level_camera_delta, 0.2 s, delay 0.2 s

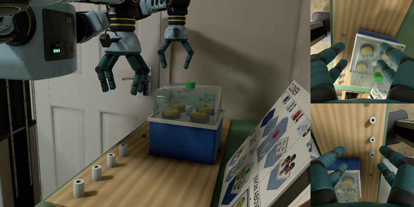R -78 118 689, 0 100 0, -93 0 36, 60, tips 18 -38 131, 19 38 131, -19 38 131, -19 -38 131. L 73 85 997, 1 100 -1, 99 -1 -12, 60, tips 18 38 131, 19 -38 131, -19 -37 131, -19 37 131. Base. Camera 1219, 1 22 97, 100 -3 0

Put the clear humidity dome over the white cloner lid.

R500500500500500500501i500500500m500500500r500500500 L499502502501500501499t500500500i500501500m500500500r500500500 B500500500
